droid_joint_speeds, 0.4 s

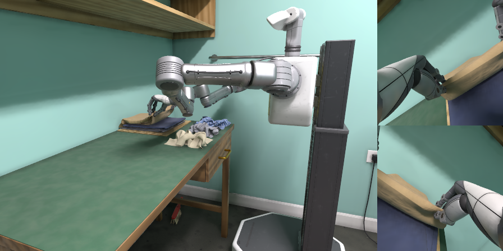R joints 62 53 -77 112 -2 -66 95, 741 -139 909, 58 3 -82, 81 6 58, 3, tips 16 37 134, 26 56 136, 2 57 136, -12 53 132. L joints 86 48 -104 113 4 -76 118, 725 79 910, 58 0 -81, -81 1 -58, 3, tips 16 -38 134, 26 -57 137, 5 -56 137, -11 -52 132. Torso joints 609. Base. Camera 10 1204 1171, 40 -88 -25, -91 -41 -1

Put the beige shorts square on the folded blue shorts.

[-0.15, 0.01, -0.01, 0.10, -0.20, -0.07, 0.07, 1.00, 0.000, 0.000, 0.000, 0.000, 0.000, 0.000, 0.000, 0.000, 0.000, 0.000, 0.000, 0.000, -0.11, -0.03, -0.03, 0.10, -0.15, -0.16, 0.06, 1.00, 0.000, 0.000, 0.000, 0.000, 0.000, 0.000, 0.000, 0.000, 0.000, 0.000, 0.000, 0.000, 0.002, 0.000, 0.000, 0.000]
